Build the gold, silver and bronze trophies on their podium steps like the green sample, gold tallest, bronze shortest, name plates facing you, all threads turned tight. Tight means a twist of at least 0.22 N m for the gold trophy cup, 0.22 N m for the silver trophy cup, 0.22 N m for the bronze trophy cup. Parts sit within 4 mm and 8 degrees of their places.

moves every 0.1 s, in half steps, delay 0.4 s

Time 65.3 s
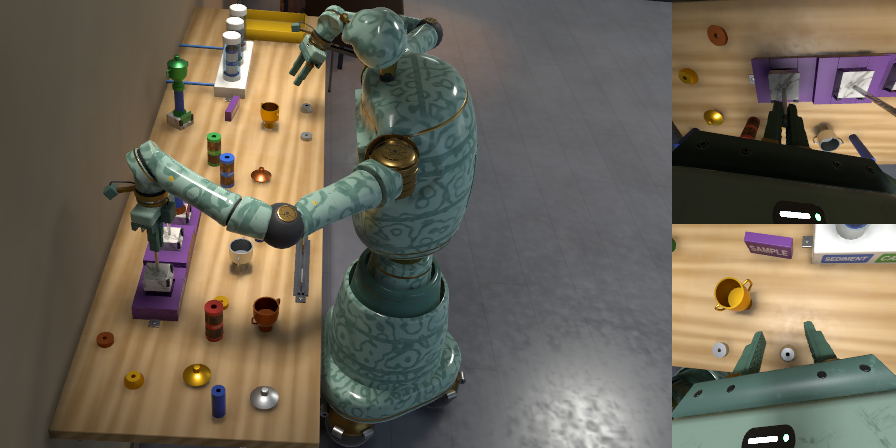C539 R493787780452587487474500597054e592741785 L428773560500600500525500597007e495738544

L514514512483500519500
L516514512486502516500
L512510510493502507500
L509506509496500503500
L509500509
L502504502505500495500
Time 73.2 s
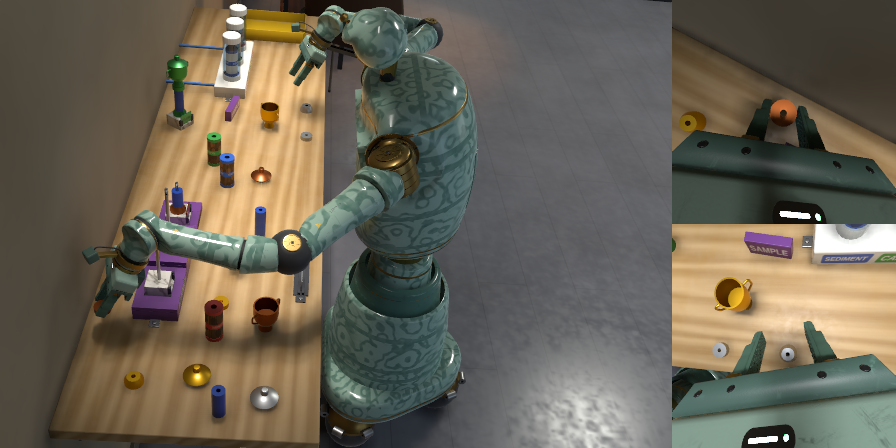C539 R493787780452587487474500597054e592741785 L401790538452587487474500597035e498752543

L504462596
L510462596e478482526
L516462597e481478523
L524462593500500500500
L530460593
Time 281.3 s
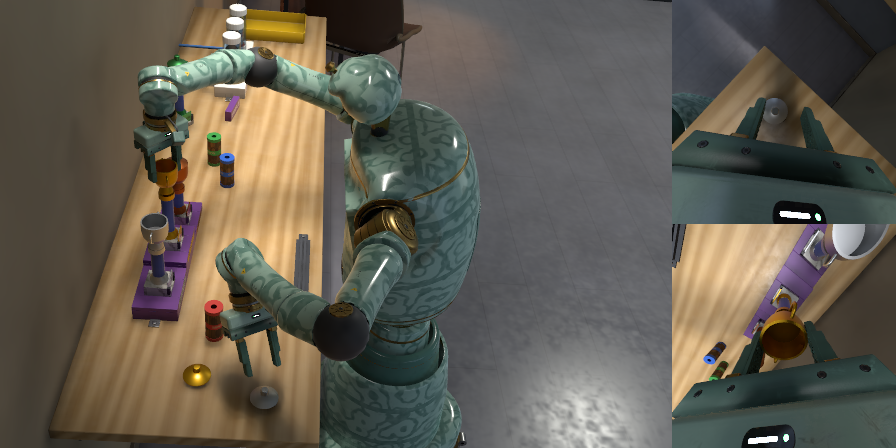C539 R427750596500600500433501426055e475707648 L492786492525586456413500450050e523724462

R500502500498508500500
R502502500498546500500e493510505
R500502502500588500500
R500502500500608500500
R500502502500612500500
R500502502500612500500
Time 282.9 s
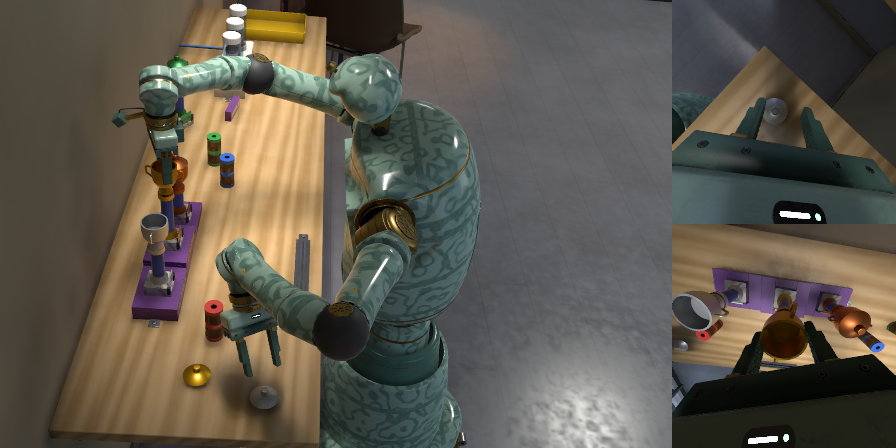C539 R427750595500600499485501599055e472714649 L492786492525586456413500450050e523724462

R502502502502610498500
R502502502502610498500e500500498
R502502502502610498500
R502502502502610498500e502498500
R502502502502612498500
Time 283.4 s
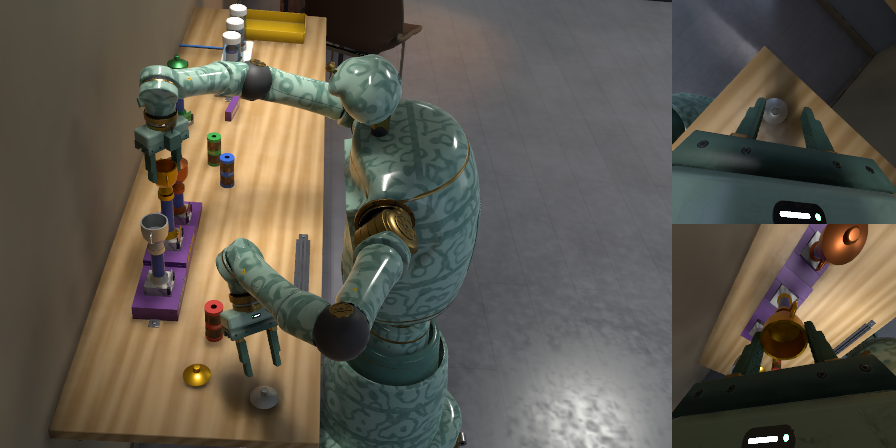C539 R427750595500600499579501561055e471717649 L492786492525586456413500450050e523724462

R502502502499612496500e497500494
R500502502499610496500
R502502500500610498500
R502502500500602498500
R502502500500564498500
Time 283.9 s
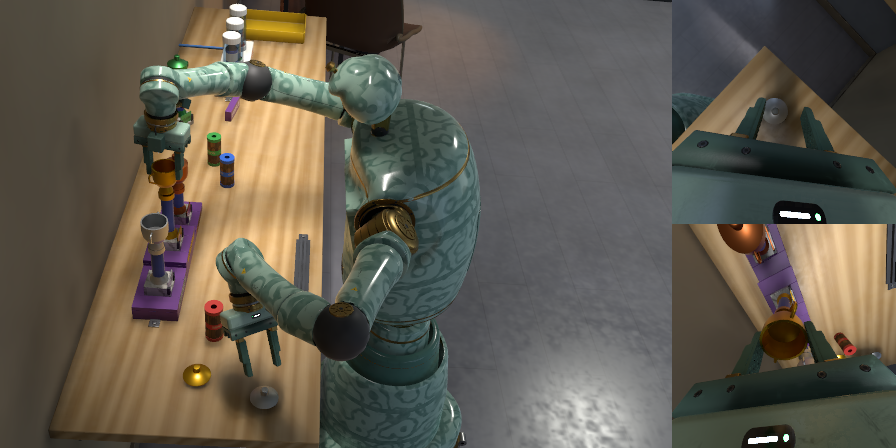C539 R427750596499600500592501460055e471717649 L492786492525586456413500450050e523724462

hold
hold
hold
R500498500500500500500
hold
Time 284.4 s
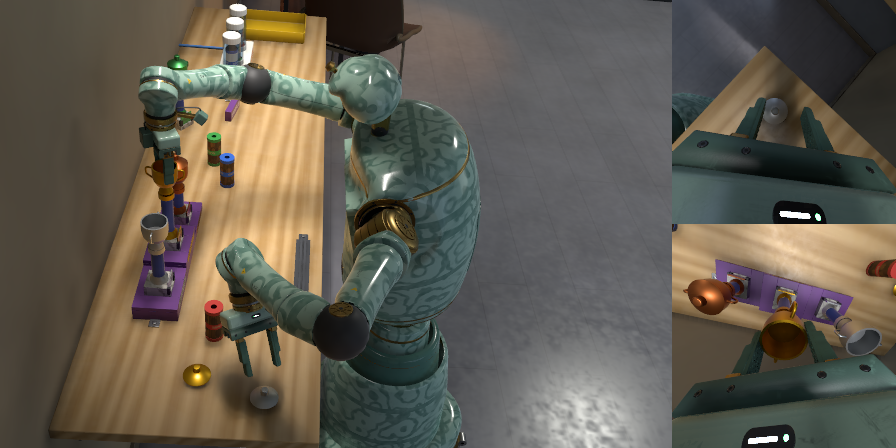C539 R427751595499600500544500410055e471718648 L492786492525586456413500450050e523724462

hold
R502498502
R502500502500500500540
R502500500500500500540
R502498500500500500540
R500498500500500500511
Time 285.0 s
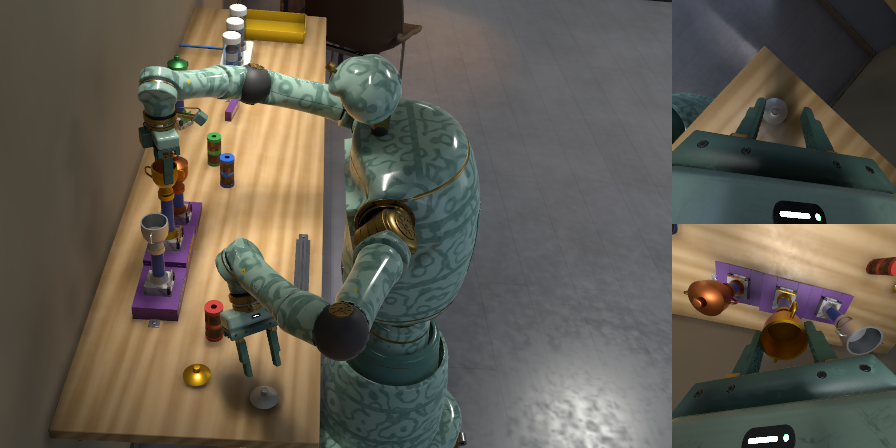C539 R427751595499600500544500410055e471718648 L492786492525586456413500450050e523724462

hold
hold
R502500502500480500500
R502500502500436500500
R502500502500402500500
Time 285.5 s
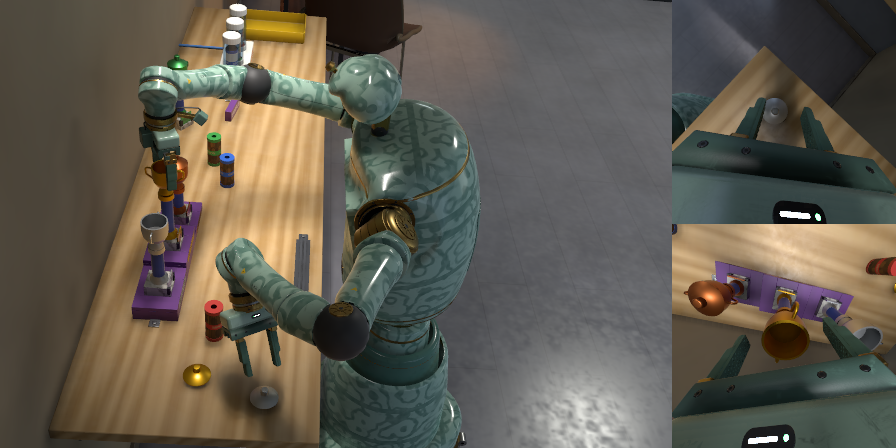C539 R427751595500600500544500410102e471718648 L492786492525586456413500450050e523724462

R502500500500390500500
R502500500500388500500
R502500500498386500500
R502498500498386500500
R500498502500388502500
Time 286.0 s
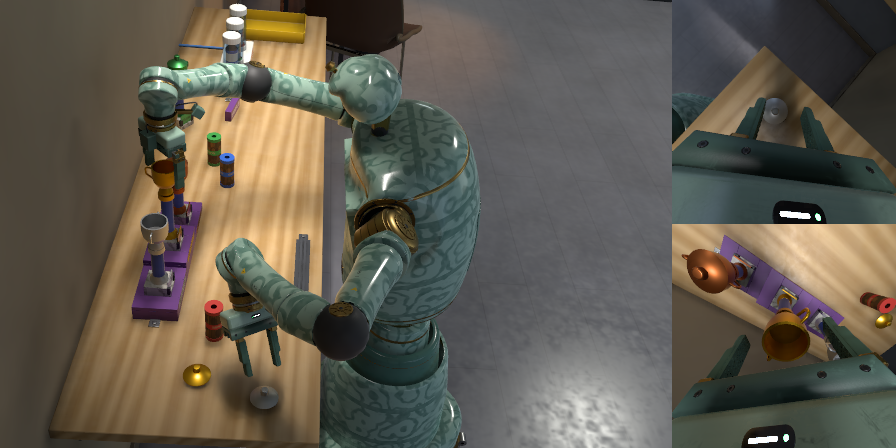C539 R427751596500600500584500445102e472716649 L492786492525586456413500450050e523724462

R500498500500388502500
R502498500500388500500
R502498502500388500500e502496502
R500498502498388500500
R500500500498386500500
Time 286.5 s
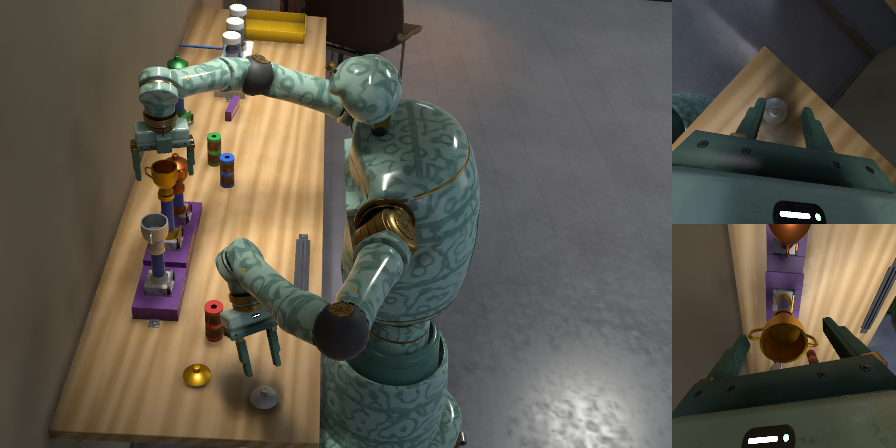C539 R427751596500600500588500548102e473712649 L492786492525586456413500450050e523724462

R502498500500386502500
R502498500500388502500
R500498500500388500500
R500500500500388500500
R502500500498388500500
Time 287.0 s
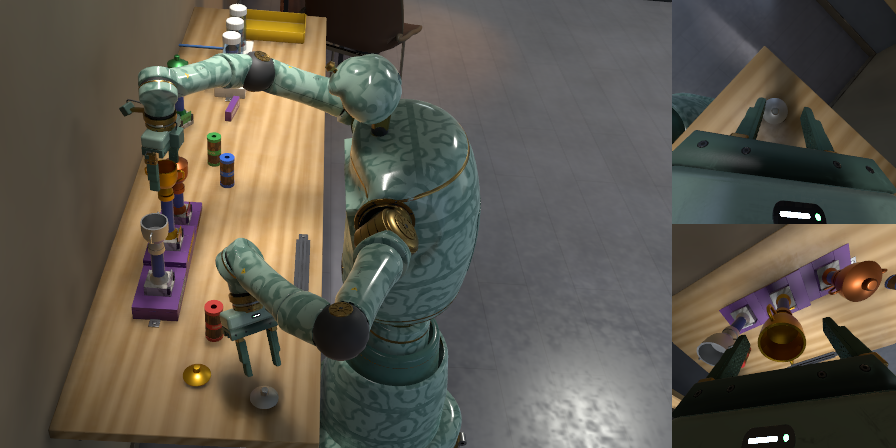C539 R427751596500600500509500600102e473710649 L492786492525586456413500450050e523724462

R502498502498386500500
R500498502500386500500
R500500500500388500500
R502500498498388500500
R502498500498388500500
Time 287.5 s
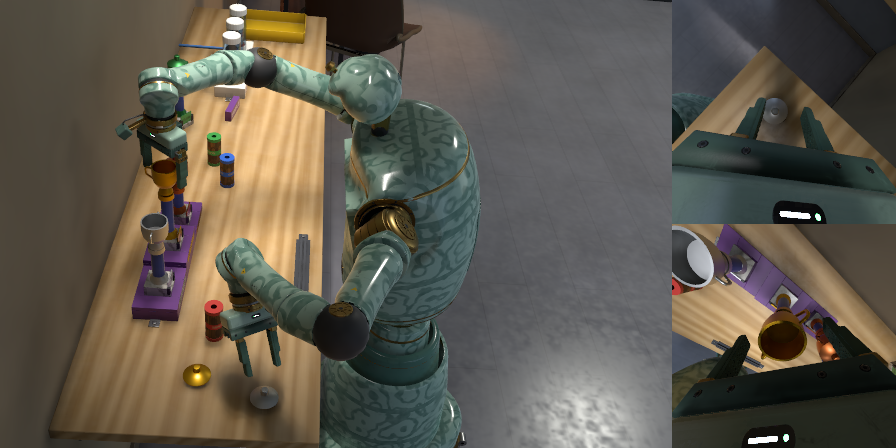C539 R427751596500600500411500545102e475707649 L492786492525586456413500450050e523724462

R502498502500388500500
R500498500500386502500
R500498500500386500500
R502500500500406500500
R502500500500450500500
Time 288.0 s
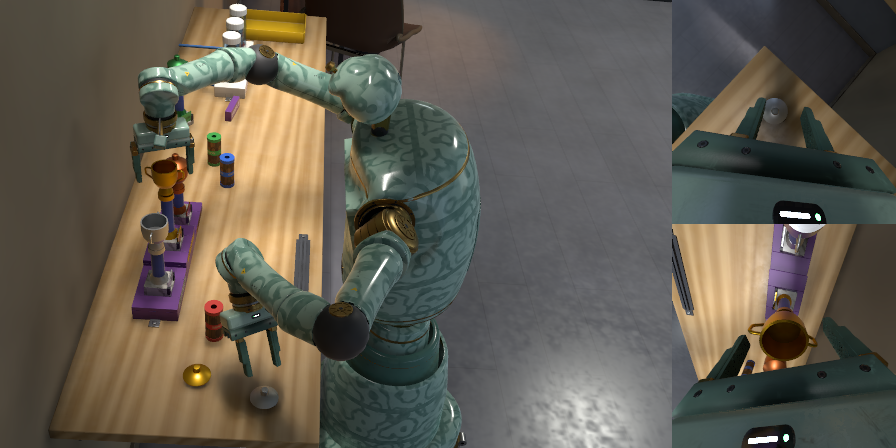C539 R427751596500600500412500452102e475706649 L492786492525586456413500450050e523724462

hold
hold
R500498502500500500460
R500498502500500500460e499506504
R502498500500502500460
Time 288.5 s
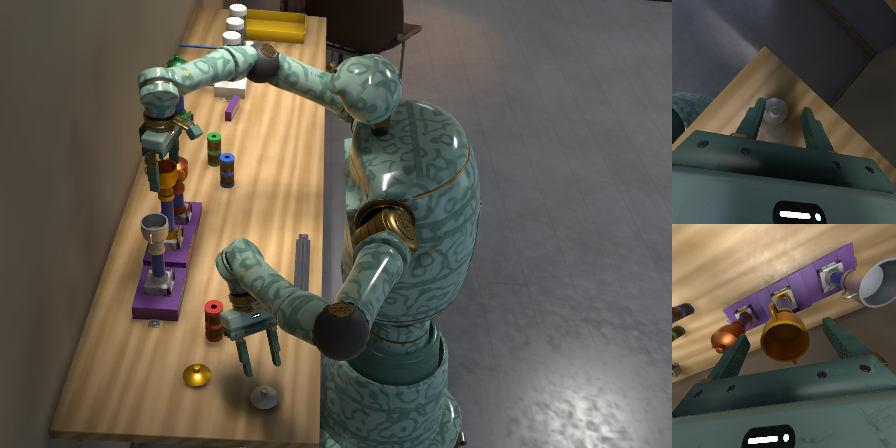C539 R427751595500600500482500402102e476704648 L492786492525586456413500450050e523724462

R502500500500502500460
R502500500500500500460
R500500502500500500490
R500500502498502500490
R500500500500538500490
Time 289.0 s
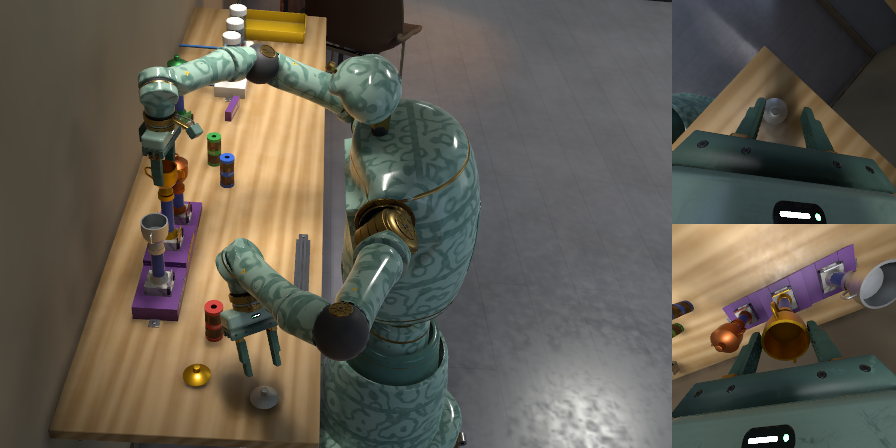C539 R427751595500600500481500402056e476705648 L492786492525586456413500450050e523724462

R500500500500584500500
R502500500500608500500
R500500502500612502500
R500500502500612502500
R500500502500612500500
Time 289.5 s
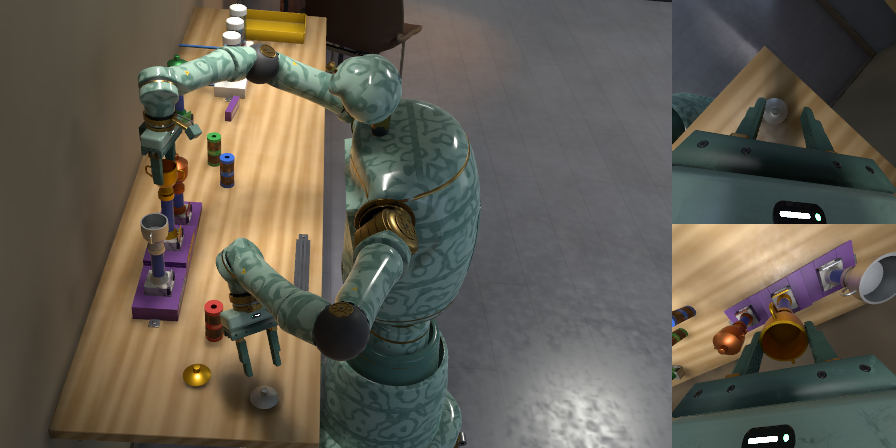C539 R427751595500600500461500408056e475705648 L492786492525586456413500450050e523724462

R500500502500612500500
R500500502502612500500e494512501
R500500502502612500500
R500500500502614500500
R500500500502612502500
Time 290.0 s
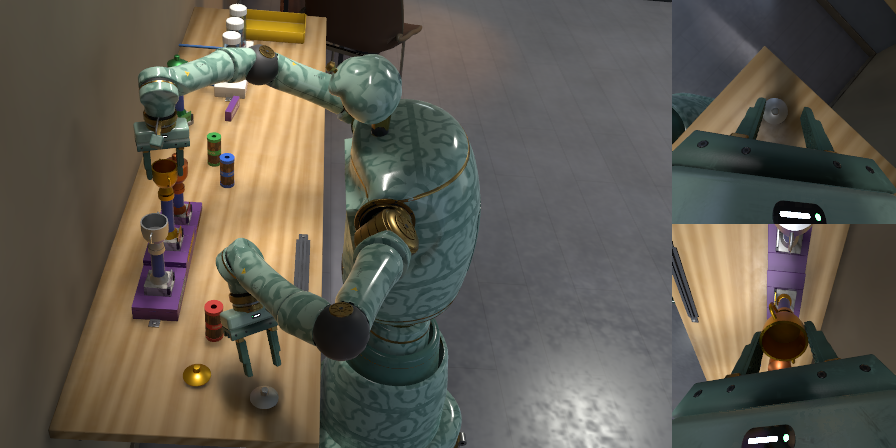C539 R427751596500600500400500490056e475706649 L492786492525586456413500450050e523724462

R502500502502612502500
R500500502502612500500
R500500502502612500500
R502500502502612500500
R502500502502612500500
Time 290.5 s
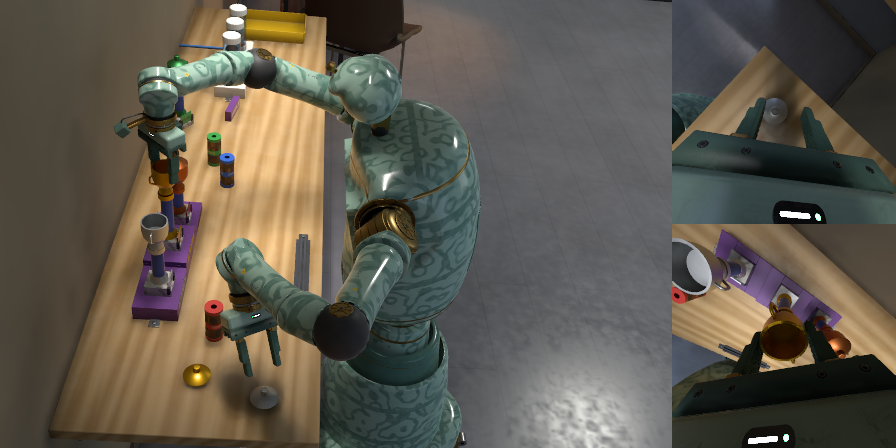C539 R427751595500600500444500583056e474709649 L492786492525586456413500450050e523724462

R500500502504612499500e497514496
R500500502504614499500
R502500502502612498500
R502500502502612498500
R502500502502612498500
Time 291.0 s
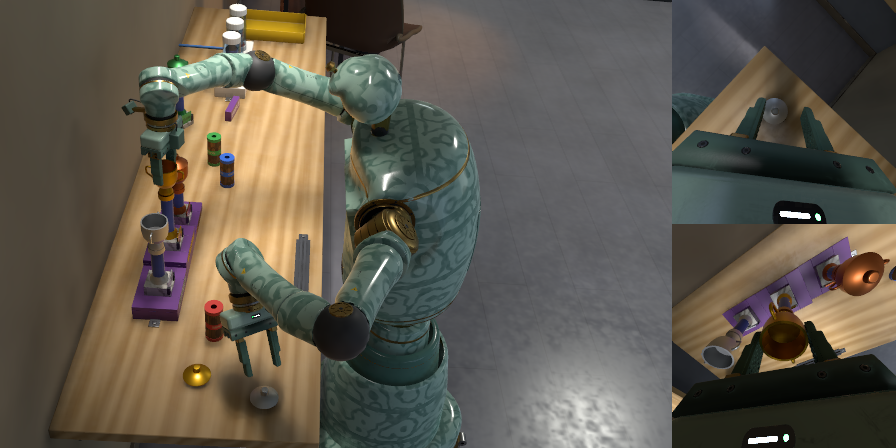C539 R427751595500600499547501588056e473712649 L492786492525586456413500450050e523724462

R502500502500612498500
R502500500500612498500
R502500500500614498500
R502500500500612498500e495520495
R502500500500608498500
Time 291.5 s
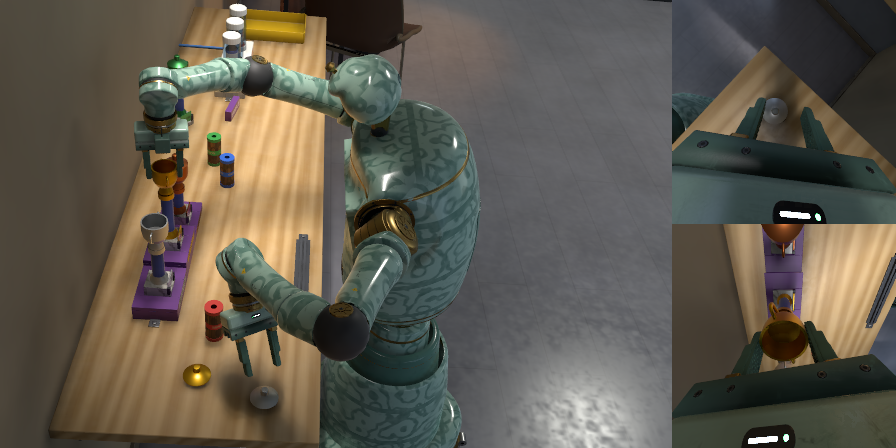C539 R427751595500600500600500500056e472714649 L492786492525586456413500450050e523724462

R502500502500574498500
hold
R502500500500506500500
R502500500
hold
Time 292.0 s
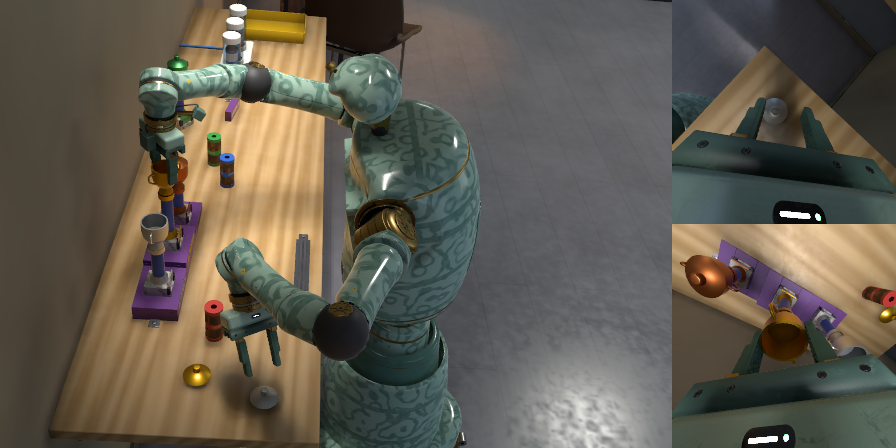C539 R427751595500600500552500415056e471718648 L492786492525586456414500450050e523723462

R500500502498498498540
R500500502498498498540
R502500500500500500540
R502498500500500500510
hold
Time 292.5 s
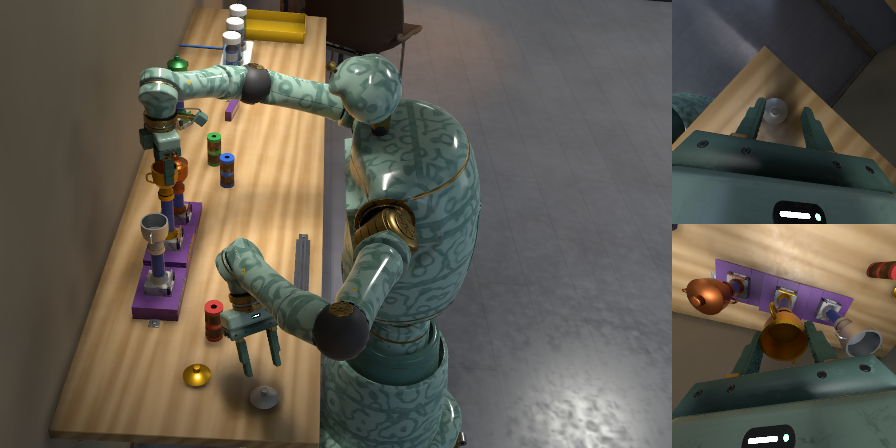C539 R427751595500600500546500411056e471718648 L492786492525586456413500450050e523723462

hold
R502498500500498500500
R502498500500462500500
R502500500500416502500
R500500502500392502500
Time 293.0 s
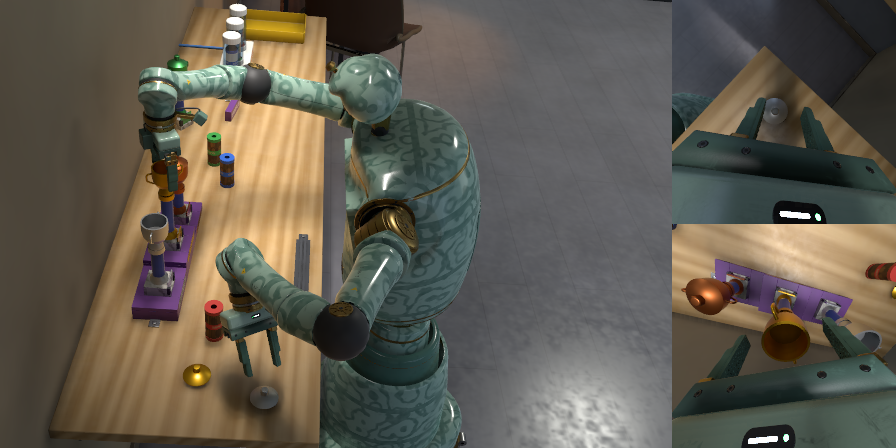C539 R427751596500600500547500412102e471718648 L492786492525586456413500450050e523723462

R502498502500388500500
R502498500500388500500
R502498500500388500500
R500498502500388500500
R500500502498388500500
